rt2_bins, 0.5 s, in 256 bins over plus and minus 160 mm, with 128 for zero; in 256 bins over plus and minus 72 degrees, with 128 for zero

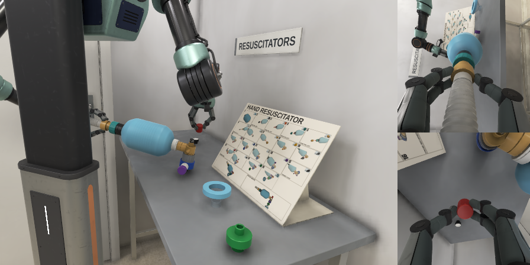R 352 -267 160, 24 18 -95, -51 86 3, 18, tips 0 -18 145, 12 17 146, -12 17 146. L 195 100 153, 24 -96 -15, -14 12 -98, 31, tips 0 24 144, 12 -24 146, -12 -24 145. Base. Camera -614 -578 396, 92 30 -25, 32 -95 4

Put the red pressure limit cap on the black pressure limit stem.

0 67 131 138 119 135 200 250 128 128 128 128 128 128 128 128 128 128 128 128 128 128 128 221 128 127 127 128 128 128 128 128 128 128 128 128
